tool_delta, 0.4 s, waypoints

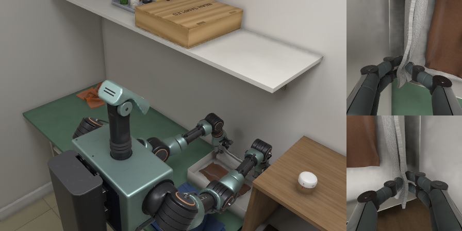R 467 1135 1143, 24 92 31, 65 -39 65, 2, tips 0 -10 146, 12 9 148, -12 9 147. L 304 1136 1306, 32 92 23, -64 40 -66, 1, tips 0 10 145, 12 -7 147, -12 -8 147. Base. Camera 1243, 2 58 81, 100 -4 0

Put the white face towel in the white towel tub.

R499494509501501500498t500520490i500483492m500484493 L500506509498500500499t500483492i500515493m500514494 B500500500
